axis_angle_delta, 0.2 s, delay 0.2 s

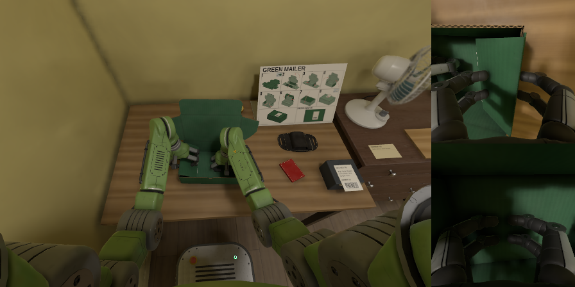R 489 -63 -3, 2 9 -100, 6 99 10, 13, tips 18 -14 126, 18 15 128, -18 14 128, -18 -14 126. L 496 100 58, -1 -20 -98, 6 98 -20, 46, tips 18 31 131, 18 -30 131, -18 -32 132, -18 31 131. Base. Camera 98 -4 808, 55 -3 -84, -6 -100 0

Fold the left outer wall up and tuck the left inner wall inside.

right position: -0.3 0.0 -1.4; rotation: 0.74 0.61 0.28 0.8; gripper: 1.9; thumb: 0.0 -0.3 0.5; index: 0.0 0.3 0.2; middle: 0.0 0.2 0.2; ring: 0.0 -0.3 0.4
left position: -0.1 0.2 -2.0; rotation: 0.61 -0.79 0.06 16.7; gripper: 3.7; thumb: 0.0 -0.3 -0.1; index: 0.0 0.6 -0.2; middle: 0.0 0.6 -0.2; ring: 0.0 -0.7 -0.2
base: 0.0 0.0 0.0
